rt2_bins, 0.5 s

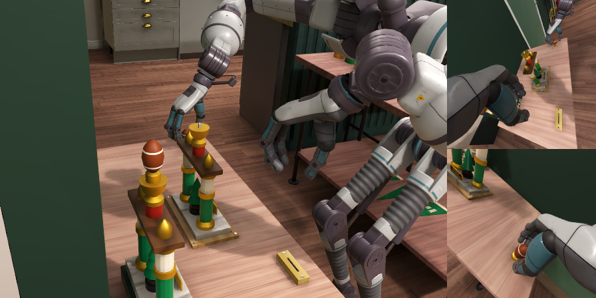R 628 -280 54, 0 1 -100, 97 25 1, 52, tips 21 22 153, 33 94 154, 10 94 154. L 657 361 296, 0 0 -100, -57 82 0, 37, tips 21 -29 153, 33 -87 154, 9 -87 155. Base. Camera 1096 944 698, -39 -79 -47, -91 41 6

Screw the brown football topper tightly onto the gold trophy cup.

0 128 128 128 128 128 128 166 128 133 128 128 124 128 127 123 128 128 128 128 128 128 128 174 128 128 128 128 128 128 128 128 128 128 128 128
